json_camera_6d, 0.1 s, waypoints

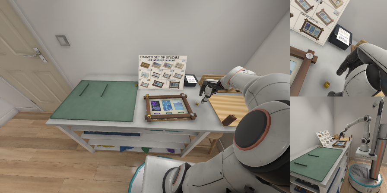R 415 6 705, -2 71 70, 21 -69 70, 31, tips 21 30 177, 21 103 178, 9 62 106, -14 57 94, -30 56 84. Base. Camera 609, 0 -71 -71
{"arm": {"position": [0.415, 0.006, 0.705], "rotation": [-0.978, -0.159, 0.138, 0.210, -0.687, 0.696], "gripper": 0.031, "thumb": [0.021, 0.030, 0.177], "index": [0.021, 0.103, 0.178], "middle": [0.009, 0.062, 0.106], "ring": [-0.014, 0.057, 0.094], "little": [-0.030, 0.056, 0.084]}, "base": [0.000, 0.000, 0.000]}

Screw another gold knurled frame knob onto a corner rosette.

{"arm": {"position": [0.437, 0.016, 0.707], "rotation": [-0.879, -0.335, 0.341, 0.478, -0.621, 0.621], "gripper": 0.020, "thumb": [0.021, 0.036, 0.177], "index": [0.022, 0.094, 0.178], "middle": [0.009, 0.062, 0.106], "ring": [-0.014, 0.057, 0.094], "little": [-0.030, 0.056, 0.084]}, "base": [0.000, -0.001, 0.000]}
